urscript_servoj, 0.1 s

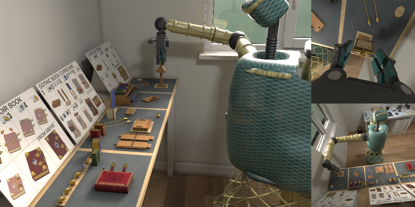R joints 114 65 80 91 -80 -101 11, 744 -502 173, 1 0 -100, 26 -97 0, 65. Torso joints 457. Base. Camera -57 1329 658, 39 -85 -36, -91 -42 -1
servoj([1.9943, 1.1297, 1.3899, 1.5837, -1.3894, -1.7617, 0.1933])
rq_move(108)
set_torso([0.457])
set_base([0.000, 0.000, 0.0000])

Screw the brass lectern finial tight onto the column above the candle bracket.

servoj([1.9981, 1.1293, 1.3852, 1.5825, -1.3879, -1.7606, 0.2379])
set_base([0.000, 0.000, -0.0002])
